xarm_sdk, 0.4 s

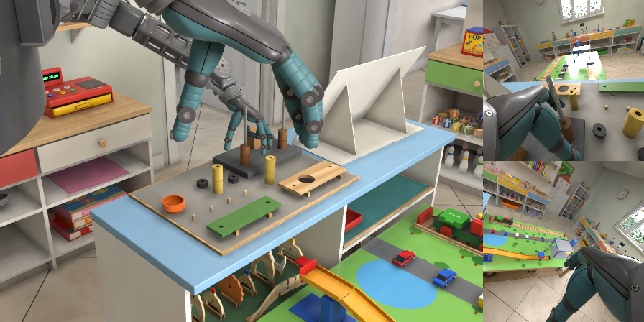R 388 -361 485, 0 0 -100, 100 0 0, 96, tips 15 -12 123, 21 106 124, 4 106 125, -13 107 122. L 462 470 76, -12 -34 -93, -94 34 0, 88, tips 15 5 125, 24 -98 126, 6 -98 125, -10 -40 65. Base. Camera 351 -829 682, 7 89 -44, 100 -7 1
right.set_servo_cartesian([387.8, -361.5, 484.8, -180.0, 0.0, 90.1])
right.set_gripper_position(850)
right.move_thumb(14.9, -12.0, 123.1)
right.move_index(21.1, 105.6, 124.2)
right.move_middle(4.0, 106.3, 125.3)
right.move_ring(-12.5, 106.7, 121.6)
left.set_servo_cartesian([462.4, 469.8, 76.3, -179.7, -21.1, -110.0])
left.set_gripper_position(777)
left.move_thumb(15.4, 4.6, 124.7)
left.move_index(23.9, -98.1, 125.5)
left.move_middle(6.4, -98.2, 125.4)
left.move_ring(-9.9, -39.9, 65.5)
base.move(0.0, 0.0, 0.0)

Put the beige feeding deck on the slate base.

right.set_servo_cartesian([387.6, -361.2, 485.0, -180.0, 0.0, 90.1])
left.set_servo_cartesian([510.8, 484.2, 114.9, -179.7, -17.0, -116.1])
left.move_thumb(15.4, 5.1, 124.6)
left.move_index(23.7, -97.8, 125.4)
left.move_middle(6.3, -98.4, 125.4)
